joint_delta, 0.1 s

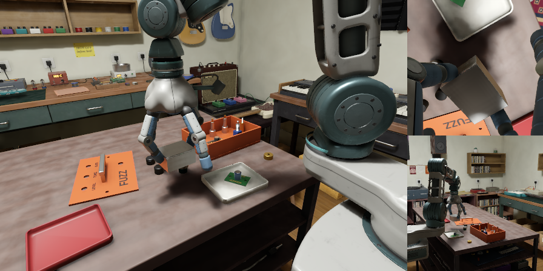R joints 9 -55 4 114 1 61 -55, 449 207 989, 0 -1 -100, -19 98 -1, 65, tips 0 -42 157, 97 0 156, 0 42 157, -98 0 155. Torso joints 584. Base. Camera 29 404 1222, 77 -50 -41, -55 -83 -3

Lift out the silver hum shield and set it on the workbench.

R481488549542493408536485t500523492i500500500m500465485r500500500
